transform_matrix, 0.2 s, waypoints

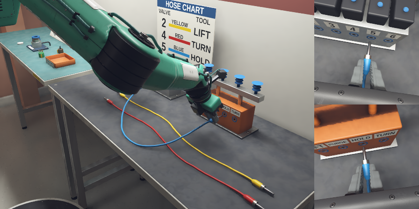R 602 -453 66, 52 0 -85, 0 -100 0, 14. L 596 -89 70, 51 1 -86, 1 -100 -1, 13. Base. Camera -83 -1027 581, 54 70 -47, 79 -61 0
right matrix: 0.853 0.001 0.522 0.602 0.002 -1.000 -0.001 -0.453 0.522 0.002 -0.853 0.066; gripper: 0.014
left matrix: 0.859 0.006 0.511 0.596 -0.002 -1.000 0.014 -0.089 0.511 -0.013 -0.859 0.070; gripper: 0.013
base: 0.000 0.000 0.000

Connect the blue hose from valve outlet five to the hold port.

right matrix: 0.852 -0.007 0.523 0.610 -0.005 -1.000 -0.006 -0.453 0.523 0.003 -0.852 0.066; gripper: 0.000
left matrix: 0.859 0.013 0.513 0.605 0.006 -1.000 0.016 -0.090 0.513 -0.010 -0.859 0.066; gripper: 0.000
